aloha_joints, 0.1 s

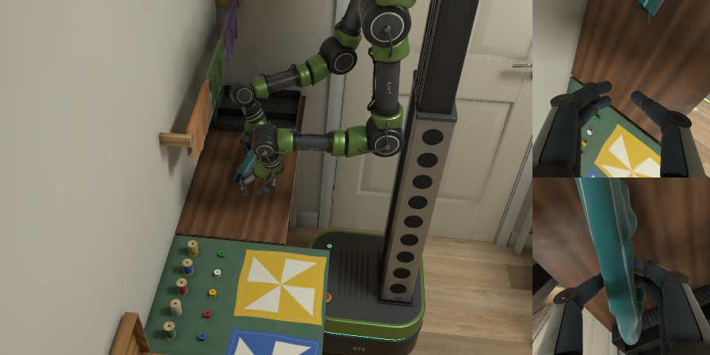R joints -27 13 71 25 -106 49, 446 -1 78, 11 -4 -99, 93 -35 12, 18, tips 0 -18 144, 12 19 146, -12 17 146. L joints 7 -13 105 12 -103 11, 420 234 117, 47 0 -88, -83 -34 -44, 26, tips 0 22 145, 12 -21 146, -12 -21 146. Torso joints 784. Base. Camera 181 1669 1506, 10 -73 -68, -99 -13 0
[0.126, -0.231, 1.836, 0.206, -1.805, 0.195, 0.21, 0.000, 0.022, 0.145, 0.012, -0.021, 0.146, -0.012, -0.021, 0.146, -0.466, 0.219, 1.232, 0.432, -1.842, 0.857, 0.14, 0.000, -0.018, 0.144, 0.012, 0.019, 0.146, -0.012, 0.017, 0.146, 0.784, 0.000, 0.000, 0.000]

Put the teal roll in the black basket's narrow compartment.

[0.126, -0.231, 1.836, 0.206, -1.805, 0.194, 0.21, 0.000, 0.022, 0.145, 0.012, -0.022, 0.146, -0.012, -0.021, 0.146, -0.444, 0.203, 1.272, 0.467, -1.837, 0.948, 0.03, 0.000, -0.012, 0.142, 0.012, 0.013, 0.145, -0.012, 0.012, 0.144, 0.784, 0.000, 0.000, 0.000]
